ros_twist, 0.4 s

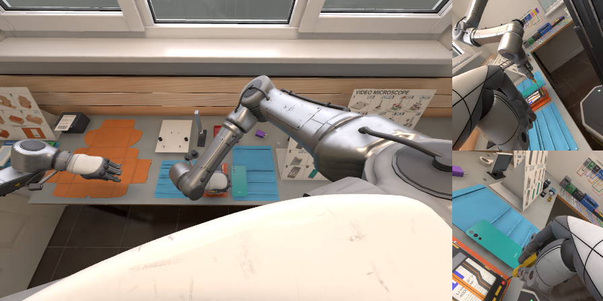R 346 -68 121, 0 -6 -100, -23 -97 6, 4, tips 17 42 133, 26 62 135, 7 63 135, -11 36 73. L 452 302 240, -9 -29 -95, 30 91 -30, 0, tips 23 -48 87, 19 -50 134, 6 -47 80, -11 -44 71. Base. Head -18 60. Camera 119 -17 836, 47 -16 -87, -31 -95 0

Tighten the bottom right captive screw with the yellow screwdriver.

right_twist: {linear: {x: -0.001, y: -0.001, z: -0.011}, angular: {x: -0.01, y: 0.00, z: 0.00}}
right_gripper: {position: 0.000}
right_thumb: {thumb_x: 0.000, thumb_y: 0.000, thumb_z: 0.000}
right_index: {index_x: 0.000, index_y: 0.000, index_z: 0.000}
right_middle: {middle_x: 0.000, middle_y: 0.000, middle_z: 0.000}
right_ring: {ring_x: 0.000, ring_y: 0.000, ring_z: 0.000}
left_twist: {linear: {x: 0.000, y: 0.000, z: 0.000}, angular: {x: 0.00, y: 0.00, z: 0.00}}
left_gripper: {position: 0.000}
left_thumb: {thumb_x: 0.000, thumb_y: 0.000, thumb_z: 0.000}
left_index: {index_x: 0.000, index_y: 0.000, index_z: 0.000}
left_middle: {middle_x: 0.000, middle_y: 0.000, middle_z: 0.000}
left_ring: {ring_x: 0.000, ring_y: 0.000, ring_z: 0.000}
cmd_vel: {linear: {x: 0.000, y: 0.000}, angular: {z: 0.000}}
head: {pan: 0.00, tilt: 0.00}
